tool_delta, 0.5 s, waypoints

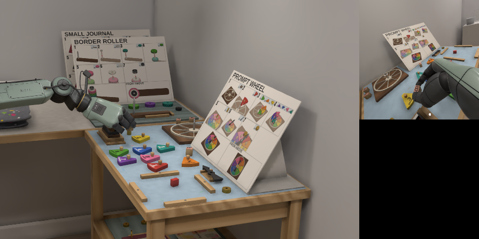R -152 615 1948, 51 62 60, 76 1 -65, 7, tips 19 37 148, 22 72 150, 8 54 76, -13 51 67. Base. Camera 690, 1 29 96, 100 -4 0

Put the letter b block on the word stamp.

R510486505526500479493t502518494i502483494m500499501r500499500 B500500500
